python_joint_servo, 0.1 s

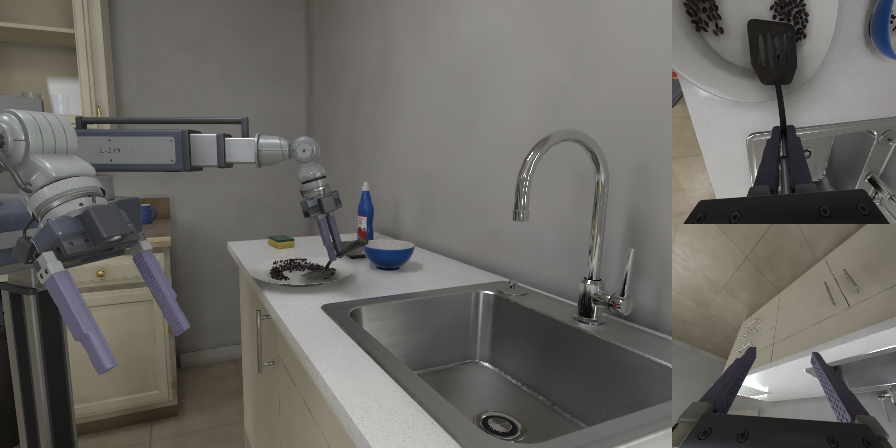R joints 0 4 15 0 -55 0, 606 -171 130, 57 0 -82, 0 100 0, 80. L joints 23 51 47 0 -74 -62, 571 390 97, 26 10 -96, 60 77 25, 9. Torso joints 746. Camera 938 -457 308, -39 91 -15, 92 40 0
right.servo_j([0.004, 0.004, 0.015, 0.004, -0.959, -0.004])
right.gripper.move(0.080)
left.servo_j([0.401, 0.051, 0.047, 0.006, -1.286, -1.081])
left.gripper.move(0.009)
torso.move(0.746)

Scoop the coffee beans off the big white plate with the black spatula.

left.servo_j([0.422, 0.062, 0.058, -0.053, -1.290, -0.903])
left.gripper.move(0.000)
